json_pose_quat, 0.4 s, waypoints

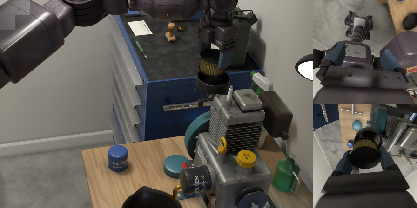R 596 -628 1276, 0 0 -100, -41 -91 0, 71. L 312 -62 1451, 0 0 -100, 0 -100 0, 94. Camera -422 -995 1907, 71 37 -60, 50 -87 5
{"right": {"position": [0.596, -0.628, 1.276], "rotation": [0.001, 0.978, -0.210, 0.000], "gripper": 0.071}, "left": {"position": [0.312, -0.062, 1.451], "rotation": [0.000, 1.000, 0.000, 0.000], "gripper": 0.094}}

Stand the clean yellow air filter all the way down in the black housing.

{"right": {"position": [0.591, -0.636, 1.243], "rotation": [0.002, 0.978, -0.210, 0.000], "gripper": 0.068}, "left": {"position": [0.312, -0.061, 1.451]}}
